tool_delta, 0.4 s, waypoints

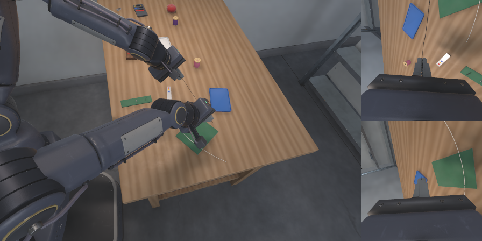R 135 563 336, 61 69 38, -61 72 -33, 0. L 35 548 503, 49 82 28, -71 57 -42, 1. Camera 681, 6 87 50, 100 -7 0

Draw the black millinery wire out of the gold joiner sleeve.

R521499499 L500500500500500500499
